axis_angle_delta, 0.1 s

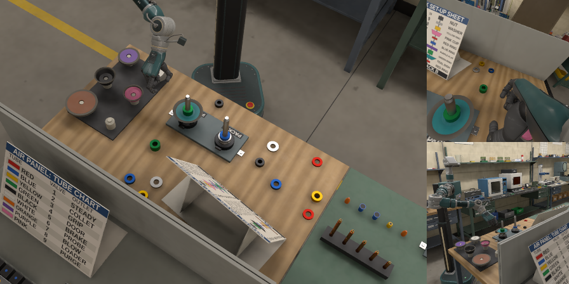R 563 -358 1016, 26 22 -94, 73 -68 5, 34, tips 15 13 109, 15 80 110, 6 44 75, -10 40 66, -22 39 59. Base. Camera 1716 -339 2506, -52 8 -85, 10 99 4

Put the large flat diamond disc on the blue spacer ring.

position: -2.2 -5.2 -1.3; rotation: -0.60 0.73 -0.32 4.5; gripper: 3.4; thumb: 0.0 0.0 0.0; index: -0.1 0.0 0.0; middle: 0.0 0.0 0.0; ring: 0.0 0.0 0.0; little: 0.0 0.0 0.0
base: 0.0 0.0 0.0
